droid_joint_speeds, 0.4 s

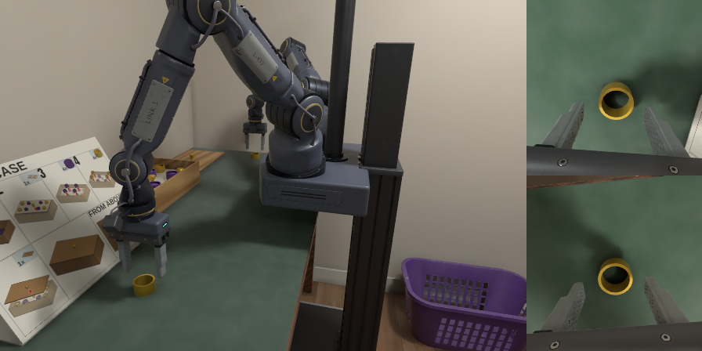R joints 58 46 12 78 -31 44 -121, 382 -583 57, 0 0 -100, -100 -2 0, 67. L joints 52 36 3 106 -34 26 -109, 314 489 53, 0 0 -100, 100 2 0, 67. Torso joints 584. Base. Camera -73 1022 464, 23 -92 -32, -97 -25 2

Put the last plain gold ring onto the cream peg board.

[0.00, 0.03, -0.01, -0.01, -0.01, -0.03, 0.00, 0.39, 0.00, 0.05, -0.01, -0.04, -0.01, -0.01, 0.00, 0.39, 0.000, 0.000, 0.000, 0.000]
